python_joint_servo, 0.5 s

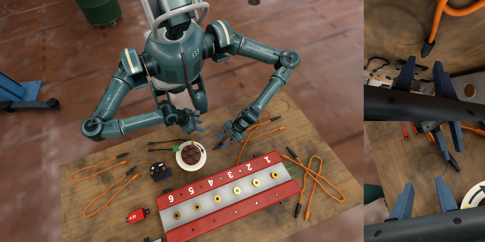R joints 89 44 -96 132 -107 48 -168, 353 -3 929, 17 61 -77, 98 -18 8, 35. L joints 84 49 -105 108 -81 34 -28, 450 74 847, 15 -65 -75, 98 22 0, 29. Torso joints 346. Base. Camera 662 -157 1711, -43 9 -90, 34 94 -7
right.servo_j([1.550, 0.763, -1.671, 2.296, -1.861, 0.830, -2.939])
right.gripper.move(0.035)
left.servo_j([1.470, 0.856, -1.834, 1.894, -1.415, 0.591, -0.484])
left.gripper.move(0.029)
torso.move(0.346)
base.move(0.000, 0.000, 0.000)

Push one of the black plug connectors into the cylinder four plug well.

left.servo_j([1.448, 0.813, -1.858, 1.863, -1.466, 0.581, -0.455])
